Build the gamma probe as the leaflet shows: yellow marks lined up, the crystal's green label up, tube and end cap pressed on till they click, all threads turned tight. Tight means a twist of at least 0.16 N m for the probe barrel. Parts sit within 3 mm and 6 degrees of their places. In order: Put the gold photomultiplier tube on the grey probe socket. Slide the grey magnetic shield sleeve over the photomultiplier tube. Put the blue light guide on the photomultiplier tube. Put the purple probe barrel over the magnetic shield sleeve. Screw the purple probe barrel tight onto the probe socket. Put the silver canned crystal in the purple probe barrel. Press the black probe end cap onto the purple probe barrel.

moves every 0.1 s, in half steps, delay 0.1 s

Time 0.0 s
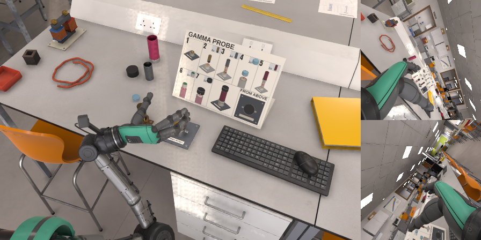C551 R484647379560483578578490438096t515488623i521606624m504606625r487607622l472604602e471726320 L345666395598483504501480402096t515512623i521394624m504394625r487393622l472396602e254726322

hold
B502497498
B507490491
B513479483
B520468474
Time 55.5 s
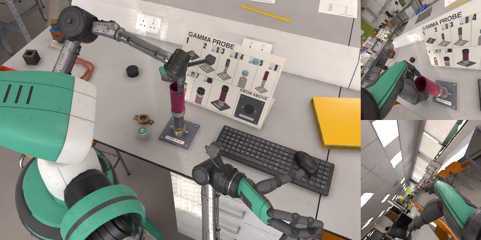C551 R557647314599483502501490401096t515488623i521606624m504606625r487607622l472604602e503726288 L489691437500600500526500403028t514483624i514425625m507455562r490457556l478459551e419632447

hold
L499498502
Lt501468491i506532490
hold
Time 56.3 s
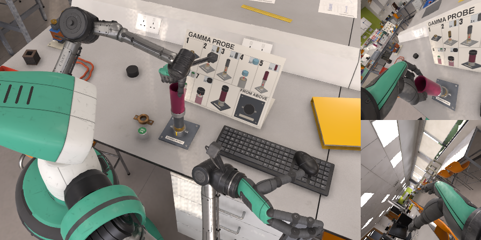C551 R557647314599483502501490401096t515488623i521606624m504606625r487607622l472604602e503726288 L489691437500600500535500406027t510482624i519425626m507455562r490457556l478459551e420631445

L498498499
hold
Lt507468492
hold
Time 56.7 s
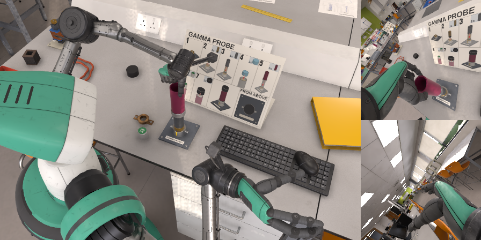C551 R557647314599483502501490401096t515488623i521606624m504606625r487607622l472604602e503726288 L489691437500600500535500406028t512483624i519425626m507455562r490457556l478459551e420631445

L498506499
L498520499
L500538500t506468491
L500552500e511510505
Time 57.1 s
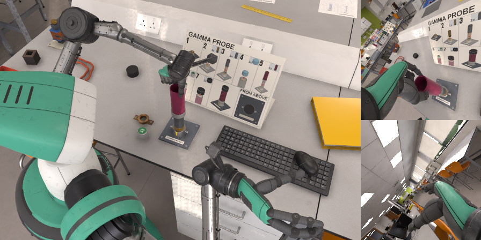C551 R557647314599483502501490401096t515488623i521606624m504606625r487607622l472604602e503726288 L489693437500600500535500406028t514483625i518425625m507455562r490457556l478459551e420631445

L500560500e512512504
L500562500
L499558502
L500548500
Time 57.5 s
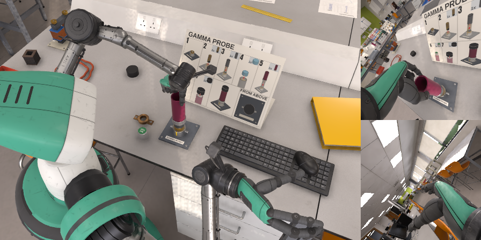C551 R557647314599483502501490401096t515488623i521606624m504606625r487607622l472604602e503726288 L489706437499600500535500406028t516483625i518425625m507455562r490457556l478459551e424635447

L499536502
L500526500
L498516499
L501508498t506469491i501532490
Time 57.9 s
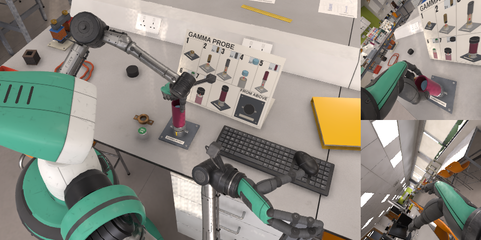C551 R556647314599483502501490401096t515488623i521606624m504606625r487607622l472604602e503726288 L489713438500600500535500406027t516482624i518425625m507455562r490457556l478459551e425637447

hold
hold
hold
L500502497498508499500t503471492i504530491
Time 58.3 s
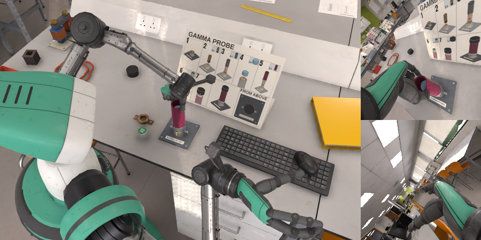C551 R556647314598483502501490401096t515488623i521606624m504606625r487607622l472604602e503726288 L489713438500600500535500406027t518482624i515425625m507455562r490457556l478459551e425637447

L500498497498522499500t502473493i504528492
L500498497498558499500t501474494i504527493e461488519
L500498497500594500500t499475494i504526493
L498498499501614498500t499476494
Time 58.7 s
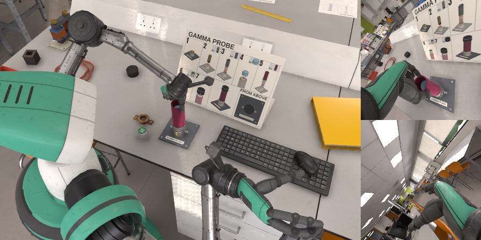C551 R557647314599483502501490401096t515488623i521606624m504606625r487607622l472604602e503726288 L489713438500600500518499402027t519482624i514425625m507455562r490457556l478459551e422637449

L498498499501618498500i504525494e406518560
L499498502501618498500t498476494i504524494
L499498502501618498500t498476495e398544559
L498498503500616497500
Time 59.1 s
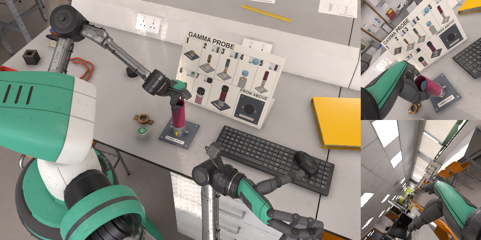C551 R557647314598483502501490401096t515488623i521606624m504606625r487607622l472604602e502726287 L489713437499600500442499418028t519483624i514425625m507455562r490457556l478459551e405639460

L499498504500614497500t497476495e415560545
L498498506500608497500
L500498507501600498500
L501498508500596497500e482576529
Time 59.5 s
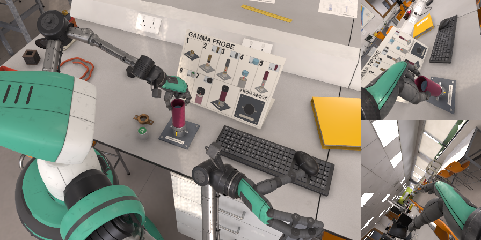C551 R556647314598483502501490401096t515488623i521606624m504606625r487607622l472604602e502726287 L489713437499600499400499491028t519484625i515426625m507455562r490457556l478459551e387653470

L501498508500596497500t495476494e502586528
L502500511500598497500e521592525
L502500511500606500500
L502500511498614499500
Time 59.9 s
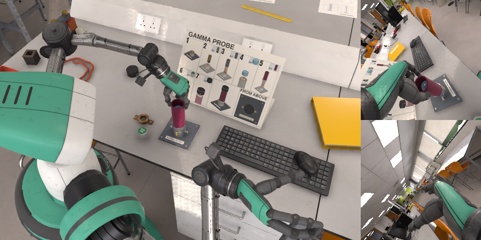C551 R556647314598483502501490401096t515488623i521606624m504606625r487607622l472604602e503726287 L488713436500600500412499547029t519484625i515426625m507455562r490457556l478459551e388665474

L505500511498618499500
L506500509498614499500t494477495e592514486
L507500508498588499500e582506483
L503500502500482500500
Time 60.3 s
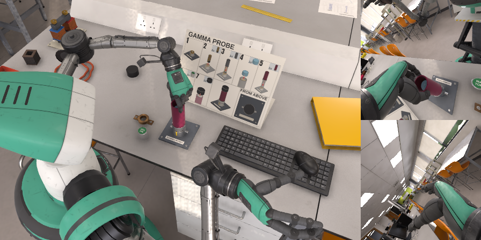C551 R556647314598483502501490401096t515488623i521606624m504606625r487607622l472604602e502726288 L488713437500600500471500596028t519482624i515424625m507455562r490457556l478459551e402672474

Lt493478495i503525494
hold
hold
L506500505499500502500
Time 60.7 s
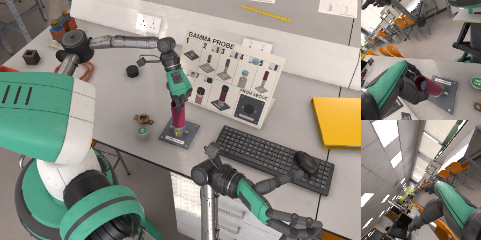C551 R556647314598483502501490401096t515488623i521606624m504606625r487607622l472604602e503726288 L487713436500600500464500593028t515482624i516424625m507455562r490457556l478459551e400672475

L504500501500500500500t499478495
hold
hold
hold
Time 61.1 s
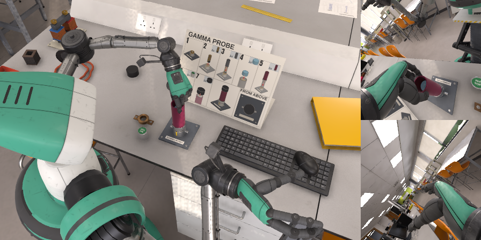C551 R556647314598483502501490401096t515488623i521606624m504606625r487607622l472604602e503726288 L487713436501600500464500593028t515483624i517425625m507455562r490457556l478459551e400672475

L505500504499498502500t499480496i501521495
L506500505499496502500t499492499i500509499
L506500505499494502500t500501500i500499500
L506500505500492503500t500501500i500499500
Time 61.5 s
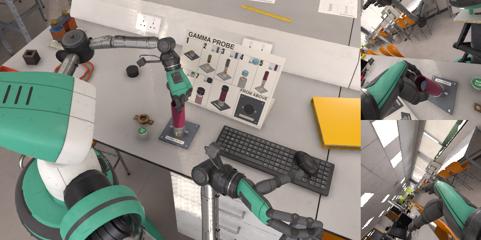C551 R556647314598483502501490401096t515488623i521606624m504606625r487607622l472604602e503726288 L488713436500600500463500593029t515484624i517424626m507455562r490457556l478459551e400672475

L505502504500484503500t499501500i500499500
L502500501500470500500t499502500i500499500
L500500500500444500500t499505500i500497500m500500501
L501498498500420500500t500505500i499494500m500501505r500501502l501502503e446484503
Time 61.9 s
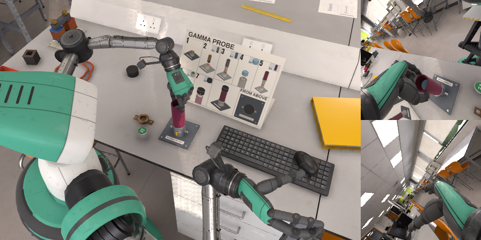C551 R557647314599483502501490401096t515488623i521606624m504606625r487607622l472604602e503726288 L489714437499600500444500583034t515487624i517421626m507455562r490457556l478459551e396671475

L501498498500406500500t500503500i498496500m500501506r500502506l501502505
L502498497498404499500m500500506r500501504
L502498497498404499500m500500506r500501506e472470494
L504498498500406500500m500501505r500501505l500500502
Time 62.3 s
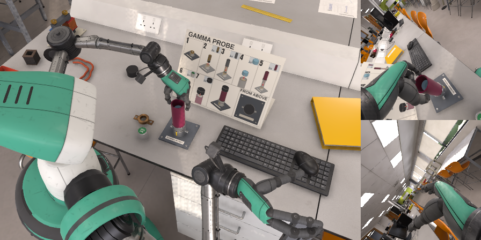C551 R556647314598483502501490401096t515488623i521606624m504606625r487607622l472604602e503726288 L489714437499600499405499532039t515490624i515417626m507456570r490459562l479461556e387667475

L504498498500404500500m500501504r500502503
L503500500500410500500r500500502l500500502
L503498500500440500500r500500501
L502498501l500500502
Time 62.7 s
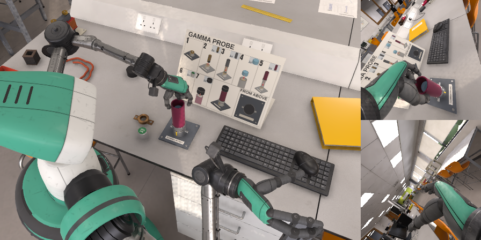C551 R556647314599483502501490401096t515488623i521606624m504606625r487607622l472604602e503726288 L489713437500600499402500479039t515490624i515417626m507457574r490460565l478461558e389662474

L500500503502494501500
Ll501500501
Lt500499500
hold
